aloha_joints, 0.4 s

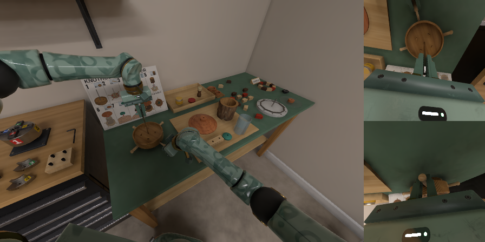R joints 45 -2 -59 81 55 -74 15, 477 158 34, 27 58 -77, -91 41 0, 12. L joints 115 44 -116 89 -104 91 -129, 533 274 188, 0 0 -100, -60 80 0, 8. Torso joints 334. Base. Camera 148 16 554, 71 13 -70, 18 -98 0
[2.004, 0.761, -2.028, 1.557, -1.812, 1.595, -2.259, 0.07, 0.782, -0.040, -1.025, 1.409, 0.968, -1.292, 0.259, 0.11, 0.334, 0.000, 0.000, 0.000]

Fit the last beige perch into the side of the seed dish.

[2.002, 0.767, -2.028, 1.561, -1.815, 1.589, -2.257, 0.00, 0.773, -0.022, -1.023, 1.437, 0.971, -1.300, 0.266, 0.00, 0.334, 0.000, 0.000, 0.000]
